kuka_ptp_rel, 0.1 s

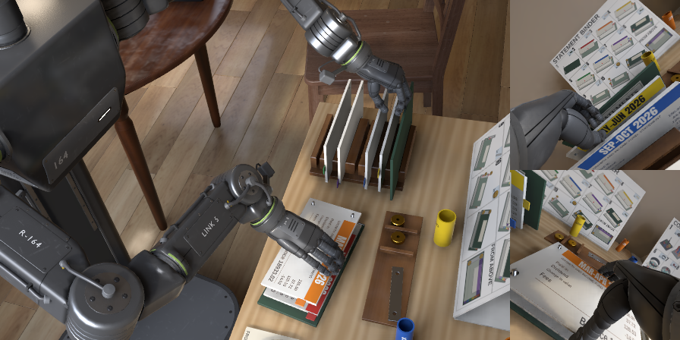R joints 68 12 -98 98 25 -77 99, 491 73 43, 6 13 -99, 100 0 6, 81, tips 13 -17 100, 18 97 100, 3 97 101, -11 97 99, -24 89 85. L joints 102 80 -124 110 37 -38 68, 526 402 123, 18 3 -98, -97 -13 -18, 13, tips 13 -27 104, 20 -53 106, 5 -51 105, -9 -34 55, -18 -32 50. Torso joints 686. Base. Camera 778 -466 915, -39 57 -72, 88 46 -12

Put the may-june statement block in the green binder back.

R: PTP_REL {A1 0.00, A2 0.03, A3 0.00, A4 0.08, A5 -0.02, A6 -0.04, A7 0.03}
L: PTP_REL {A1 0.67, A2 0.42, A3 0.24, A4 0.43, A5 1.01, A6 -0.58, A7 -1.08}
L: GRIP(11.1)
